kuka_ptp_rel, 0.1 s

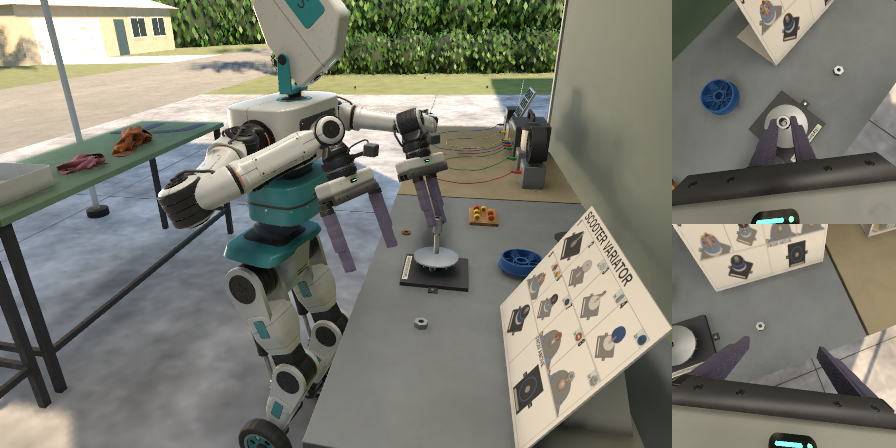R joints 72 73 -53 125 -106 98 62, 449 -353 190, 41 -11 -91, -27 -96 0, 126. L joints 83 13 -75 99 -115 88 51, 502 -53 152, 38 -23 -90, -51 -86 0, 23. Torso joints 370. Base. Camera 781 -1136 625, -43 81 -40, 89 45 -3

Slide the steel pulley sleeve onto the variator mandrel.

L: PTP_REL {A1 -0.52, A2 0.06, A3 -0.39, A4 0.10, A5 -0.55, A6 -0.43, A7 0.11}
L: GRIP(0.5)
